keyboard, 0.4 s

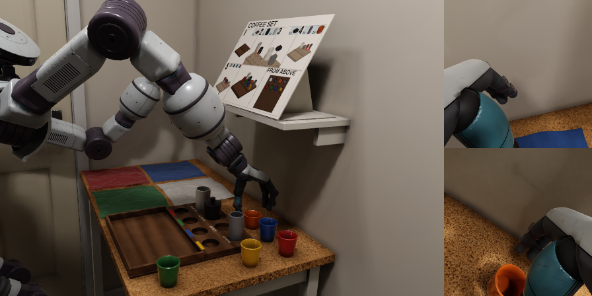R 120 500 1140, 4 100 2, 89 -4 45, 86, tips 21 5 154, 30 111 155, 6 111 155. L -148 307 1659, 0 100 0, -71 0 -71, 119, tips 21 13 152, 30 -130 154, 6 -130 154. Base. Camera 570, 1 26 97, 100 -4 0

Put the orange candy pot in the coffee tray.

R> f21
